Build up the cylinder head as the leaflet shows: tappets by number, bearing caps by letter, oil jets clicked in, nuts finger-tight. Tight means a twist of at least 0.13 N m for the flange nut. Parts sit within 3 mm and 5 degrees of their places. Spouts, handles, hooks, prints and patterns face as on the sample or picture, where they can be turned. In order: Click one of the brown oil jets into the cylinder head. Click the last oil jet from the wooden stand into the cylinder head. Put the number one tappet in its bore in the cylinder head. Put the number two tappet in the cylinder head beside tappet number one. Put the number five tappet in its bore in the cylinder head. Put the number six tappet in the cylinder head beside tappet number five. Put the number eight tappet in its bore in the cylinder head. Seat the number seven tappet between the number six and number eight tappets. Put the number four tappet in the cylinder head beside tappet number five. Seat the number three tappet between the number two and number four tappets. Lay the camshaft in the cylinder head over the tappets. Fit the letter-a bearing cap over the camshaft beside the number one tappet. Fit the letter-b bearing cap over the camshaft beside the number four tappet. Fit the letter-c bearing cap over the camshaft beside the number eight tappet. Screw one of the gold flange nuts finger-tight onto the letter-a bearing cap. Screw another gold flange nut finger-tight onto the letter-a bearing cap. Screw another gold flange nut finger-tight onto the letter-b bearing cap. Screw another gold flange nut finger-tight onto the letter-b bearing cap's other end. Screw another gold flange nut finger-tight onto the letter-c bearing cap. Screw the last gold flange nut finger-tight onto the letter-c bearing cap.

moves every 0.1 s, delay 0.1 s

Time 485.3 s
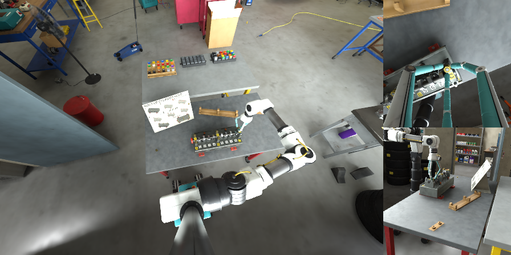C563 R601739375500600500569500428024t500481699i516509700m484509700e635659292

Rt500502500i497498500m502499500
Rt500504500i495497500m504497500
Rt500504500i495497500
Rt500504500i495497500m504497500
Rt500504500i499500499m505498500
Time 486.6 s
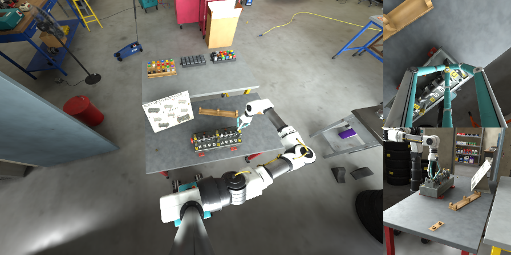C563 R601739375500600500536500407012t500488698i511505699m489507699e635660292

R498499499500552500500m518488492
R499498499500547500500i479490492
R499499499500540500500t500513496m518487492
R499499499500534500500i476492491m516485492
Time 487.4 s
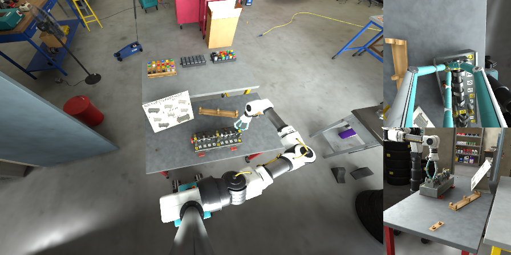C563 R600739375500600500449500414012t500488698i513502700m493509699e635659293

R499499498500527500500i470496489m515479491
R500499498500527500500i470497489m514478491
R499498498500525500500i469498489m513477491
R499498498500522500500
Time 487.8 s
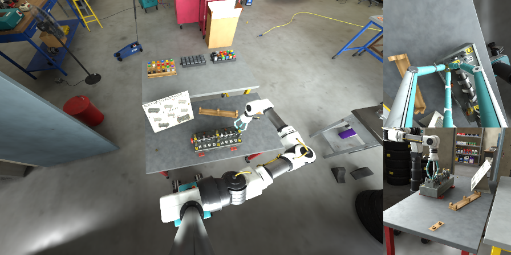C563 R601740375500600500425500433012t500488699i512504700m491508699e635659292

R499498499500517500500t501516494m516478490
R499499499500513500500
R499499499500510500500
R499498499500508500500t501516494i470498489m515476490
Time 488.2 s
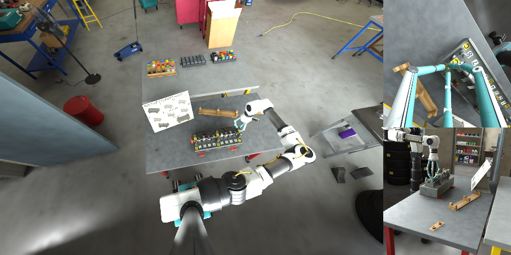C563 R601740375500600500414500449012t500488699i512503700m491508699e635659292

R499498499500506500500
R499498499500505500500
Rt501516494i469499489m514475489
hold
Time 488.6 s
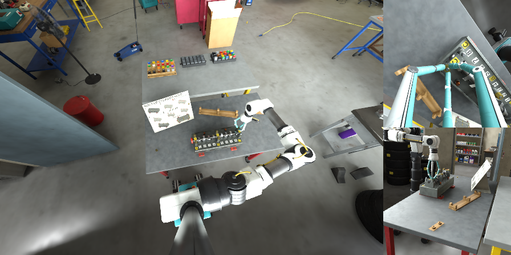C563 R601739375500600500411500454012t500488699i512504700m491508699e635660293

hold
Rt501512496i479494493m514486493
Rt500504499i492500498m504493498
R499494498t500499500i500501500m499500500
R498488498t500499500i500501500m498500500
R496477498t500498500i501502500m498500500
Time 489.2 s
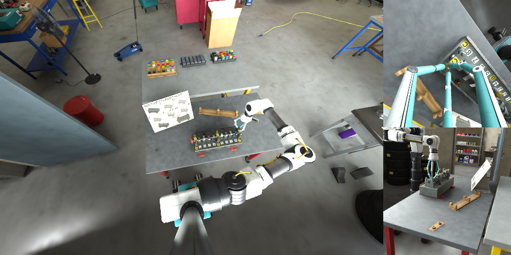C563 R601739375500600500411500455015t500486699i513504700m490509700e635659293

R491467497t500498500i502501500m498500500
R480462495500499500500t500493500i506505500m493503500
R466463493500498500500t500495500m494502500
R449472489500496500500m495501500
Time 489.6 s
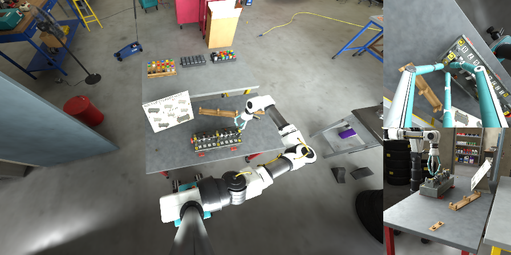C563 R597729374500600500411500455024t500481699i517507700m485510700e635658293

R434482486500495500500i500502500e489507523
R424490484500494500500
R419495483500494500500t500499501
R417498482500494500500
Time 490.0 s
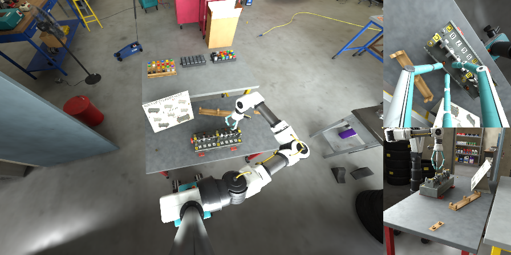C563 R576723370500600500413500450028t500480699i518510700m482511700e632661300

R417499482500494500500i500500499
R416499482500494500500
R416498482499494500500
R416499482499494500500
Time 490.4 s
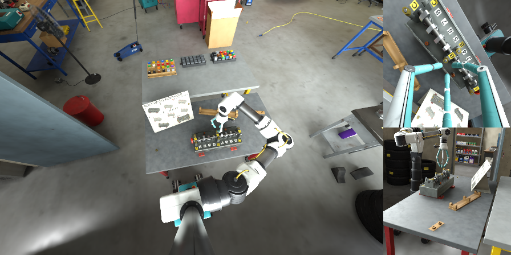C563 R549723364500600500417501444029t500479700i518510699m482511700e622667314

R416499482500494501500e450508546
R416499482500494501500e447497545
R417500482500494500500e445491543
R417503482500494500500e441495540
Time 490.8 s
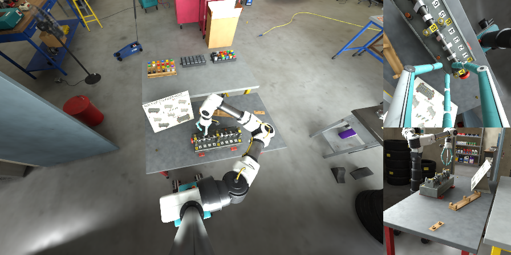C563 R522723359500600500421500439029t500479700i518510699m482511700e605671330

R418508482500494500500e438493536
R421516483500494501500e437497530
R423523483500494501500
R425531484500495501500
